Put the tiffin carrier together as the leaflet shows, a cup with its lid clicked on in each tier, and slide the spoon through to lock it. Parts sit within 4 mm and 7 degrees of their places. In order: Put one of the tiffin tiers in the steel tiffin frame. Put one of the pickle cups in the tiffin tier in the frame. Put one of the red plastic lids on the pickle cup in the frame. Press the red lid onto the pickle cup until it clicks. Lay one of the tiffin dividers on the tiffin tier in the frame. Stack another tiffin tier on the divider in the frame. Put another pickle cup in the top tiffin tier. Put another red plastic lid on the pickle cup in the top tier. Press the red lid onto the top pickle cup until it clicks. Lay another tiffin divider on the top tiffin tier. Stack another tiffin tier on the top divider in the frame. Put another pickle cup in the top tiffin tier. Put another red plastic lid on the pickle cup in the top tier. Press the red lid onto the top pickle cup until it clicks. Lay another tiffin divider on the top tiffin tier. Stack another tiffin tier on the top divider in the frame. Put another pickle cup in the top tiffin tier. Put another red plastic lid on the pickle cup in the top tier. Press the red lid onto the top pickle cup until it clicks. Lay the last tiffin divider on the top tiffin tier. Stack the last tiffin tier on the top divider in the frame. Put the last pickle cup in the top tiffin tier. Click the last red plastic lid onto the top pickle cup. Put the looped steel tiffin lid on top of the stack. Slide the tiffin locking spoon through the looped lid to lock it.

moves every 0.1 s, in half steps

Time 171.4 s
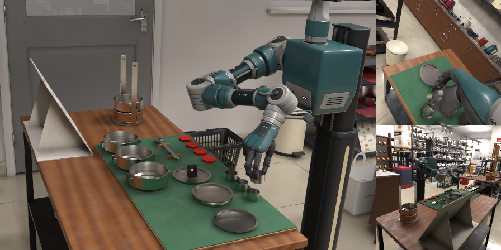C520 R553650577500600500433500425035t515522624i524571625m506573625r490542556l478542551e513617656

R423464575500508500500t501515497e453480590
R425470578500508500500t501517496i499492498m500489497
R427470582501508502500
R431470584501508502500
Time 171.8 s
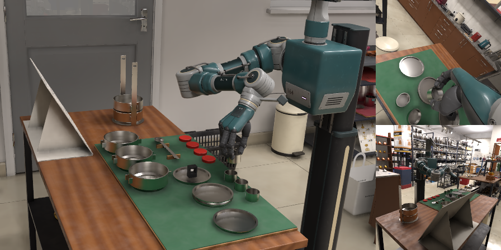C520 R536643593500600499429499430034t515522624i524570625m507572625r490543556l478542551e505614676

R435470587500508500500t501515497i499493499m499490497
R438470587502508499500t501517496e488476611
R440468588503508501500t501512498i499495499m500492498e493470615
R440468588501508502500m500492498
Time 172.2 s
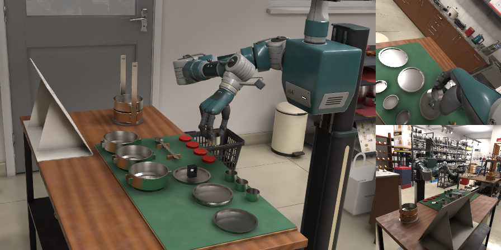C520 R522637612500600499425499434034t515522624i524570625m506572625r490543556l478542551e502609700

R441468590500508500500
R442468592502508499500
R444468591503508501500
R445468592501508502500
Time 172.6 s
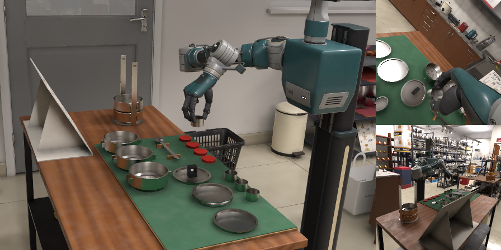C520 R509630632500600499421499438035t515521624i524570625m506572625r490543556l478542551e506604724

R445468592501510502500
R446468594500510500500
R448468593500508500500
R448470593500508500500
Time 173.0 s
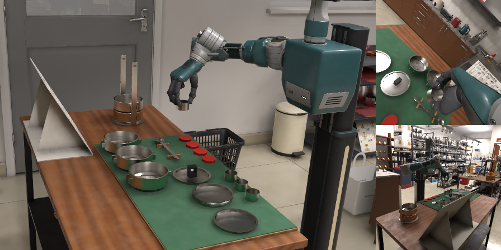C520 R497623652499600499418499443035t515521624i524570625m506572625r490543556l478542551e518598746

R448470593503508501500t500514497
R447468596503508501500t500516497i499494499m500491498
R449466595500508500500t501517496i499493499m500491497
R451468594500510500500m500490497
